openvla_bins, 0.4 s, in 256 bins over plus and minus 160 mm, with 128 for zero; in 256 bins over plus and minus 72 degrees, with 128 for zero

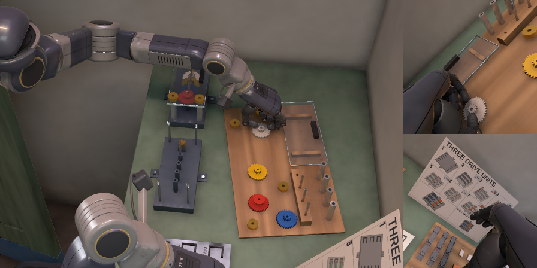R -7 245 915, -1 64 77, 100 8 -5, 96, tips 15 -12 123, 21 106 124, 4 106 125, -13 107 122, -28 104 102. L 151 -14 1508, 0 64 77, -98 -13 12, 12, tips 17 -28 106, 17 -66 108, 7 -43 74, -10 -40 66, -22 -39 59. Base. Camera 1166, 1 -64 -77

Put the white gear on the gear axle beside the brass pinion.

128 128 128 128 128 128 255 128 128 128 128 128 128 128 128 128 128 128 128 128 128 128 128 131 131 128 128 128 20 128 124 128 129 132 128 128 128 128 128 128 128 128 128 128 128 128 128
